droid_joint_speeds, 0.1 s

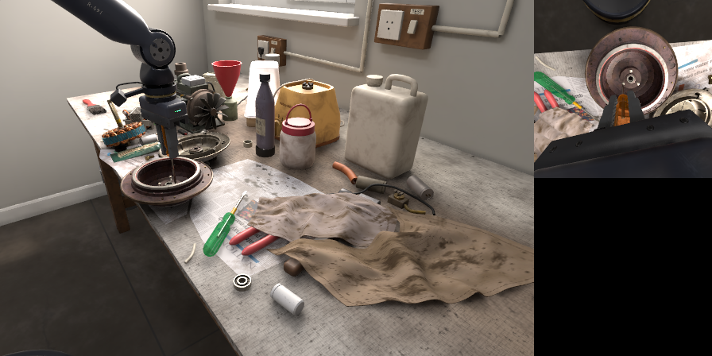R joints -1 56 75 0 49 -11, 580 9 127, 0 0 -100, -22 98 0, 19. Torso joints 570. Base. Camera 348 -702 461, 50 71 -49, 82 -58 0

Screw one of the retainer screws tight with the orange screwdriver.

[-0.01, 0.00, -0.03, 0.00, 0.04, 2.27, 1.00, 0.000, 0.000, 0.000, 0.00]
